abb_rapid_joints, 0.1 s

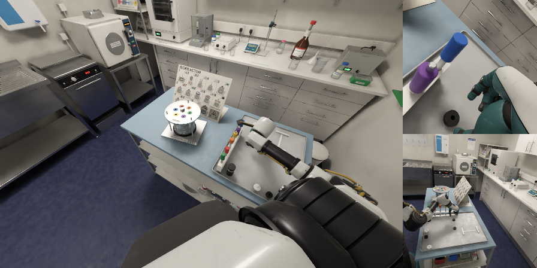R joints -15 52 109 15 -71 69, 378 -505 78, 0 0 -100, 68 -74 0, 30, tips 15 15 125, 15 77 125, 6 44 74, -10 40 66, -21 39 60. Torso joints 449. Base. Head -25 50. Camera 60 -38 688, 58 -27 -77, -42 -91 0
MoveAbsJ [-15.4,52.0,109.1,15.2,-71.2,69.2], vmax, fine, tool0;
g_MoveTo 30.0;
Set_thumb [14.9,15.4,124.7];
Set_index [14.9,77.3,125.5];
Set_middle [6.2,43.6,74.4];
Set_ring [-10.0,40.1,66.0];
Set_little [-21.1,38.9,59.7];
Set_torso [449.4];
Set_base [0.0,0.0,0.0];
Set_head [-25.0,49.9];

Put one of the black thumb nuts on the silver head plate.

MoveAbsJ [-15.8,50.6,107.5,14.2,-69.2,68.1], vmax, fine, tool0;
g_MoveTo 26.2;
Set_thumb [14.9,17.4,124.7];
Set_index [14.9,76.3,125.5];
Set_middle [5.7,43.6,74.1];
Set_ring [-10.2,40.2,65.9];
Set_little [-20.8,38.8,59.5];
Set_base [-0.1,-0.1,0.0];
Set_head [-24.9,49.9];
